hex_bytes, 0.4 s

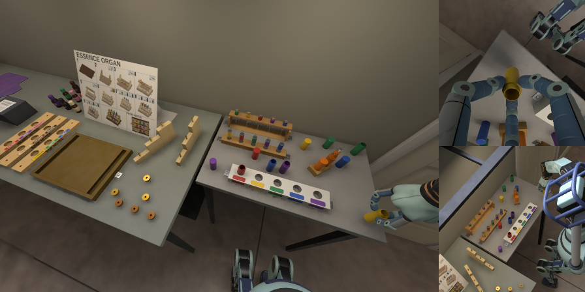R 479 511 125, 0 100 0, -99 0 16, 22, tips 0 -19 146, 17 10 146, -16 9 146. Base. Camera 592, 0 81 59, 100 0 0

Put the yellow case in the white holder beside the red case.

6F1C5C707800800800F3B800800800800800800800800800800800800
